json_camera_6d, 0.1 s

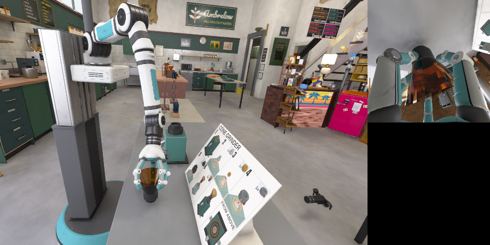R -123 233 638, -1 95 -31, 8 -31 -95, 88, tips 0 -48 146, 38 -14 146, 33 42 145, -33 42 145, -37 -14 146. Base. Camera 521, 6 -94 -33
{"arm": {"position": [-0.123, 0.233, 0.638], "rotation": [0.997, 0.037, 0.074, 0.082, -0.310, -0.947], "gripper": 0.088, "thumb": [0.000, -0.048, 0.146], "index": [0.038, -0.014, 0.146], "middle": [0.033, 0.042, 0.145], "ring": [-0.033, 0.042, 0.145], "little": [-0.037, -0.014, 0.146]}, "base": [0.000, 0.000, 0.000]}

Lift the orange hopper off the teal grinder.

{"arm": {"position": [-0.125, 0.247, 0.639], "rotation": [0.997, 0.036, 0.063, 0.071, -0.314, -0.947], "gripper": 0.073, "thumb": [0.000, -0.032, 0.142], "index": [0.014, -0.011, 0.137], "middle": [0.022, 0.030, 0.143], "ring": [-0.022, 0.030, 0.144], "little": [-0.013, -0.011, 0.137]}, "base": [0.000, 0.000, 0.000]}
